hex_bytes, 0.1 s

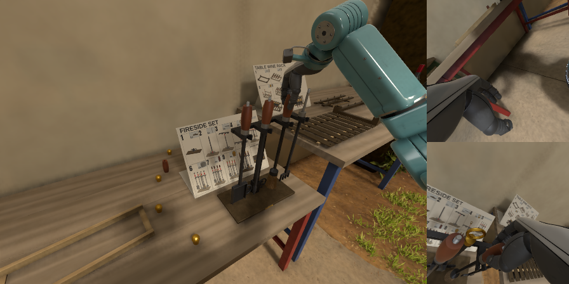R 226 169 516, 1 100 6, 2 -6 100, 21, tips 15 27 124, 21 63 125, 4 65 125. L -389 715 -260, 0 100 0, 27 0 -96, 49, tips 15 -15 124, 21 -79 126, 4 -79 125. Base. Head -15 31. Camera 1197, 0 51 86, 100 0 0

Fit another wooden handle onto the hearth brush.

800800800800800800C278008008008008008008008008008008008008008008007C3800800800800800800800800800800800800800800
